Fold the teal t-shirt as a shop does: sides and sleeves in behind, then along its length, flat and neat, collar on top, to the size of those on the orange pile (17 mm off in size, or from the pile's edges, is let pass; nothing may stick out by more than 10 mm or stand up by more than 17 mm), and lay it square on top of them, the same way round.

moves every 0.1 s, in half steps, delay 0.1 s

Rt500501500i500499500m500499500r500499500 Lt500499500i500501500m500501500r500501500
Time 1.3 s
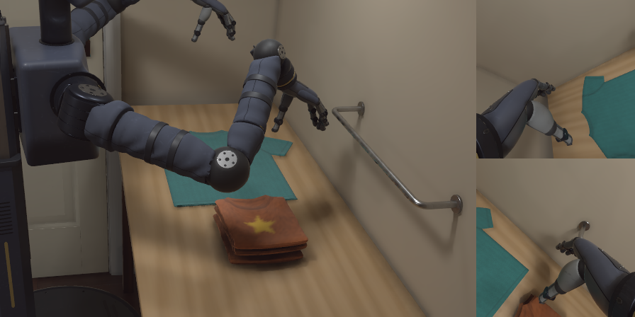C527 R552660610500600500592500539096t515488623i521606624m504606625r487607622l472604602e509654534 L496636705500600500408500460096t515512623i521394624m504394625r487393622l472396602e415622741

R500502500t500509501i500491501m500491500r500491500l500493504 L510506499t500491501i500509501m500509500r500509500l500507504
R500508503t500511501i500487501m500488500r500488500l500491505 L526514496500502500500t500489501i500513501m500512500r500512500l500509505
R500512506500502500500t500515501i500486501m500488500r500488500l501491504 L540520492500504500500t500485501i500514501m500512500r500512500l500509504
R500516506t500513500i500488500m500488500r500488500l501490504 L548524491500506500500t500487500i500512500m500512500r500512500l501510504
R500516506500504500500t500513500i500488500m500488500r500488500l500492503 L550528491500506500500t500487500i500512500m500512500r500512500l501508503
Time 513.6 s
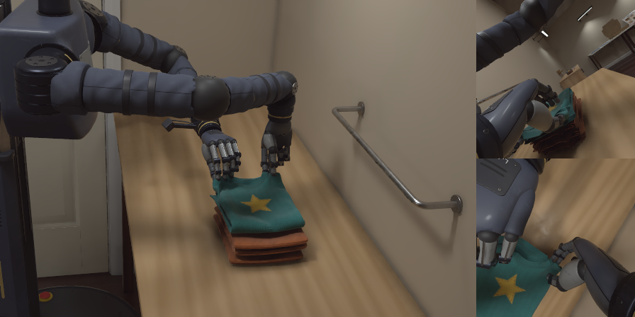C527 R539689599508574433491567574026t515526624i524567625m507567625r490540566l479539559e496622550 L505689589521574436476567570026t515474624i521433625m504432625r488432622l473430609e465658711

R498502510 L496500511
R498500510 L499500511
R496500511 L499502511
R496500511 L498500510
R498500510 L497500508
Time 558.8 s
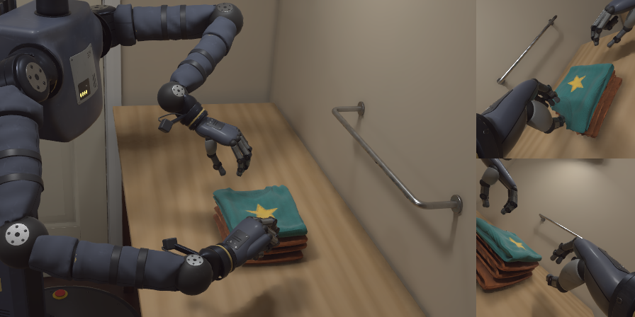C527 R531689521554562556543422545030t515524624i524569626m506569625r490540566l478540559e419670484 L512681583531595499409530530030t515476624i521431625m504431625r487430621l473428609e504612662

L463512484495468488500e498538420
L463514484497470490500e492536420
L464514483495472491500e488536428
L466514485495472491500e483524425
Re502500499 L469514485495474491500e475486413
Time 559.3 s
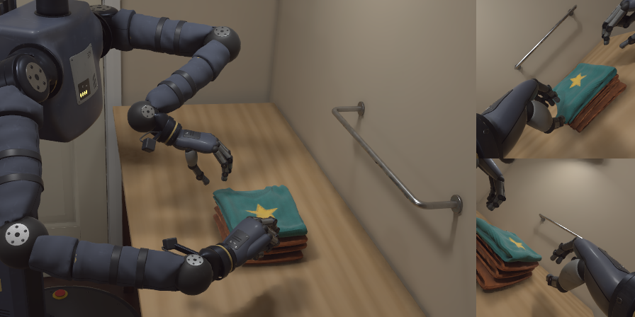C527 R531689521554562556543422545030t515524624i524569626m506569625r490540566l478540559e419670484 L502684579540592504408540502030t515476624i521431625m504431625r487430621l473428609e502622641

L471514485498476491500e469462408
Re501502502 L473512487498478491500e467462418
L475514490496482493500e465474432
Re499508498 L481514493496484495500e471484448
L490512495499490498500
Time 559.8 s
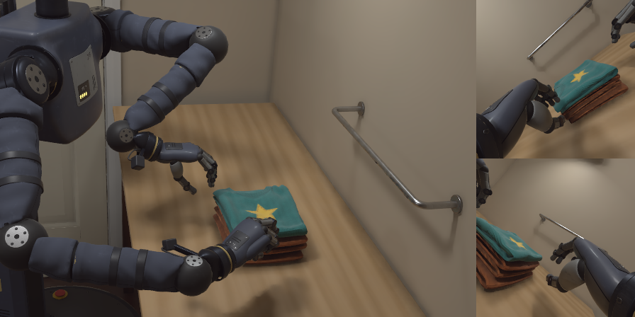C527 R531690521554562557543422545030t515524624i524569626m506569625r490540566l478540559e419671484 L495688575546589510413547482030t515476624i521431625m504431625r487430621l473428609e495616620

L496518498
L498528501
Re500500500 L501528502e501530502
L500530500e503532500
Re500502500 L500530500e500532500
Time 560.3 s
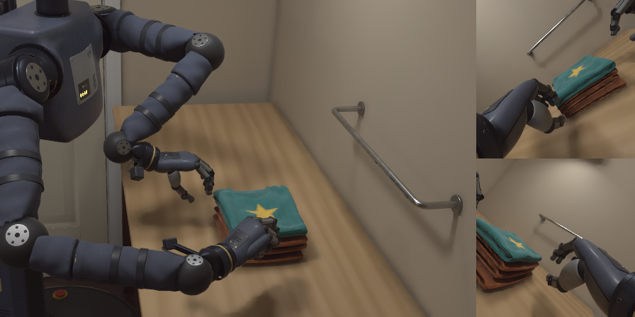C527 R531689521554562556543422545030t515524624i524569626m506569625r490540566l478540559e419671484 L494694575545588511414547480030t515476624i521431625m504431625r487430621l473428609e492619616

L500526500e499526498
Re501498502 L501520502e500520500
L500512500
hold
hold
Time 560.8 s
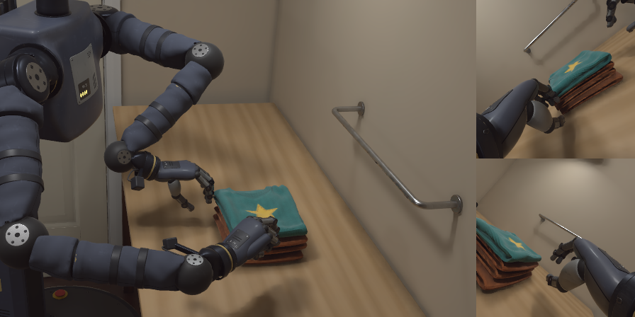C527 R531689521554562556543422545030t515524624i524569626m506569625r490540566l478540559e419671484 L494699575545588511414547480030t515476624i521431625m504431625r487430621l473428609e492625616

L498500501
hold
L501500502
L504500502
L507500502e504506507
L507500502e505506509
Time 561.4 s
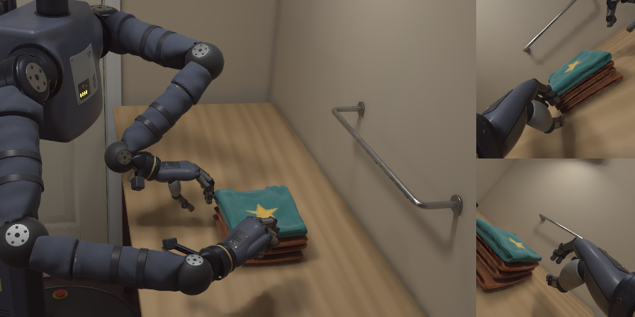C527 R531689521554562557543422545030t515524624i524569626m506569625r490540566l478540559e419671484 L495700575545588511414547480030t515476624i521431625m504431625r487430621l473428609e493625616

L510500502e504504507
L510500502e504504507
L508500503e505510512
L508502503
L510502502
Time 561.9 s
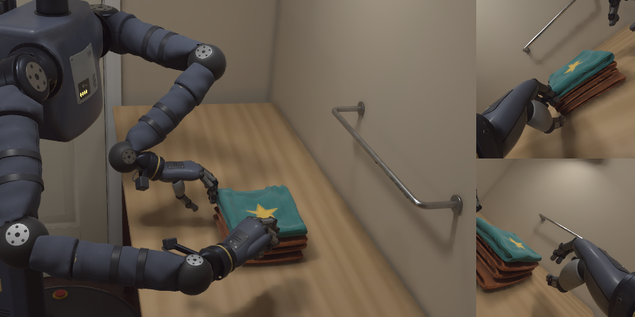C527 R531689521554562557543422545030t515524624i524569626m506569625r490540566l478540559e419671484 L497700576545588511414547480030t515476624i521431625m504431625r487430621l473428609e494627619

L507502502
L507498502e505504509
L507500502e504508507
Le504506507
hold
